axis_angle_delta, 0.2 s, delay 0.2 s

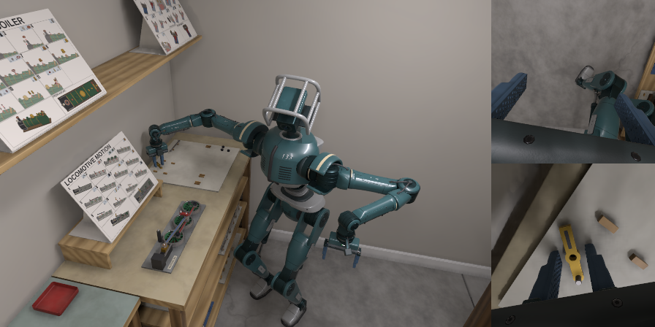R 311 -696 22, 0 0 -100, -99 16 0, 30. L 189 420 33, 0 0 -100, 42 -91 0, 110. Base. Camera 1163 823 1107, -60 -59 -54, -71 71 2

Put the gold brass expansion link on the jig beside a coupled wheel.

right position: 0.0 0.0 0.0; gripper: 0.6
base: 0.0 0.0 0.0
